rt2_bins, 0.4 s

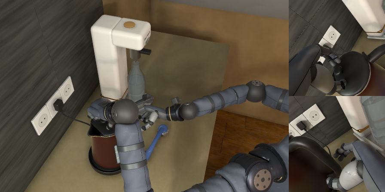R 476 419 96, -14 92 -37, 99 16 0, 50, tips 15 14 124, 24 79 126, 6 79 125, -10 40 66, -21 39 59. L 435 554 240, 17 13 -98, -96 -20 -20, 43, tips 15 -18 124, 24 -76 125, 6 -76 125, -10 -40 67, -22 -39 60. Camera -131 670 932, 63 -30 -71, -43 -90 0

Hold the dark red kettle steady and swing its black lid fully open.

0 128 128 128 128 128 128 184 128 139 128 128 118 128 128 118 128 128 128 128 128 128 128 128 128 128 128 128 128 165 128 124 128 128 132 128 128 132 128 128 128 128 128 128 128
